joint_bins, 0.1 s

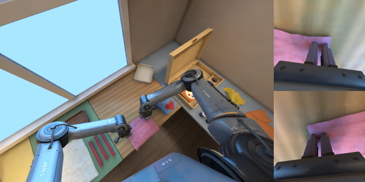R joints 64 30 -114 106 -59 -31 59, 296 -132 14, -1 0 -100, -97 -23 1, 13. L joints 64 13 -120 105 -61 -33 103, 245 50 14, 0 0 -100, 97 23 0, 14. Torso joints 516. Base. Head -25 67. Camera 213 -24 846, 36 -17 -92, -42 -91 0

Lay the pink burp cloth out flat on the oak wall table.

128 128 128 129 127 128 128 37 128 128 128 128 127 128 128 38 128 128 128 128 128 128
